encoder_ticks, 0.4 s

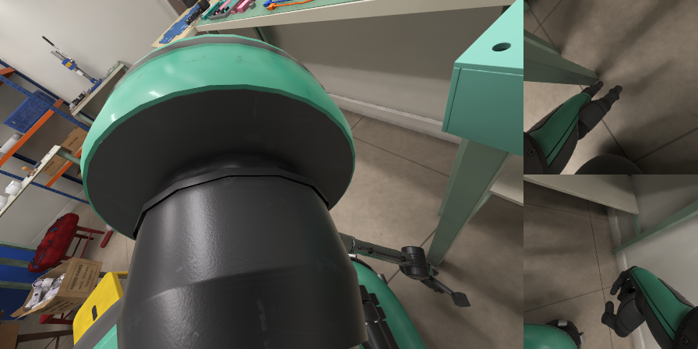R joints -5 18 -14 142 -11 -93 40, 348 -201 452, -33 1 -94, 88 -35 -31, 5, tips 18 32 106, 18 61 108, 7 44 74, -10 40 66, -21 39 60. L joints 21 8 -26 54 6 -41 48, 281 143 95, -55 -27 -79, -72 -33 61, 49, tips 69 -88 86, 35 -146 93, 6 -157 97, -23 -148 94, -49 -123 83. Torso joints 5. Base. Head 80 49. Camera 224 77 981, -28 65 -71, 85 -18 -50
1995,2256,1890,3661,1924,992,2499,5,18,32,106,18,61,108,7,44,74,-10,40,66,-21,39,60,2283,2143,1751,2661,2114,1580,2592,49,69,-88,86,35,-146,93,6,-157,97,-23,-148,94,-49,-123,83,5,0,0,2048,2954,2602

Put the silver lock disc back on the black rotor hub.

1996,2256,1890,3661,1924,992,2499,5,18,32,106,18,61,107,7,44,74,-10,40,65,-21,39,59,2294,2145,1753,2653,2128,1575,2580,48,69,-88,86,35,-146,93,5,-156,98,-23,-148,93,-49,-124,82,5,0,0,2048,2952,2602
